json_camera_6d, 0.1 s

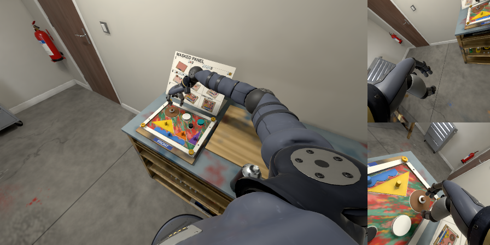R -46 -111 791, 0 65 76, -97 -19 16, 44, tips 15 18 124, 24 76 126, 6 77 125, -10 40 65, -22 39 60. L -580 196 169, 0 66 76, 17 74 -65, 34, tips 15 -22 124, 24 -72 126, 6 -71 125, -10 -40 66, -22 -39 60. Base. Head -30 49. Camera 1498, 0 -66 -75
{"right": {"position": [-0.046, -0.111, 0.791], "rotation": [-0.247, 0.735, -0.631, -0.969, -0.188, 0.161], "gripper": 0.044, "thumb": [0.015, 0.018, 0.124], "index": [0.024, 0.076, 0.126], "middle": [0.006, 0.077, 0.125], "ring": [-0.010, 0.040, 0.065], "little": [-0.022, 0.039, 0.060]}, "left": {"position": [-0.580, 0.196, 0.169], "rotation": [0.985, -0.133, 0.109, 0.172, 0.743, -0.646], "gripper": 0.034, "thumb": [0.015, -0.022, 0.124], "index": [0.024, -0.072, 0.126], "middle": [0.006, -0.071, 0.125], "ring": [-0.010, -0.040, 0.066], "little": [-0.022, -0.039, 0.060]}, "base": [0.000, 0.000, 0.000], "head": [-0.524, 0.855]}

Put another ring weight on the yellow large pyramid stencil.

{"right": {"position": [0.014, -0.098, 0.768], "rotation": [-0.139, 0.745, -0.653, -0.990, -0.104, 0.092], "gripper": 0.044, "thumb": [0.015, 0.017, 0.124], "index": [0.024, 0.076, 0.126], "middle": [0.006, 0.077, 0.125], "ring": [-0.010, 0.040, 0.066], "little": [-0.022, 0.039, 0.060]}, "left": {"position": [-0.579, 0.196, 0.169], "rotation": [0.985, -0.133, 0.110, 0.172, 0.744, -0.646], "gripper": 0.034, "thumb": [0.015, -0.022, 0.124], "index": [0.024, -0.072, 0.126], "middle": [0.006, -0.071, 0.125], "ring": [-0.010, -0.040, 0.065], "little": [-0.021, -0.039, 0.060]}, "base": [0.000, 0.000, 0.000], "head": [-0.525, 0.855]}
